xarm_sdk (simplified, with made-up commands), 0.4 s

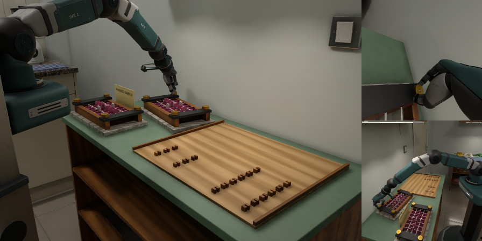R 820 -11 898, 10 -19 -98, 97 22 6, 12, tips 12 28 124, 16 63 126, 7 45 63. Base. Camera -422 -719 1254, 83 45 -33, 47 -88 -1
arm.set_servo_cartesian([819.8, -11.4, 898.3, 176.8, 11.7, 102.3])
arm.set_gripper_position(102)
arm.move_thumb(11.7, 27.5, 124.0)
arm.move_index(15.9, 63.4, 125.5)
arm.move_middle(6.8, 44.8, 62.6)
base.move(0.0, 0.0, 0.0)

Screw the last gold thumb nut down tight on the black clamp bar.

arm.set_servo_cartesian([819.3, -13.6, 898.8, 176.7, 11.6, 102.0])
arm.set_gripper_position(218)
arm.move_thumb(13.4, 16.9, 124.1)
arm.move_index(14.9, 75.6, 125.7)
arm.move_middle(6.8, 43.8, 67.6)
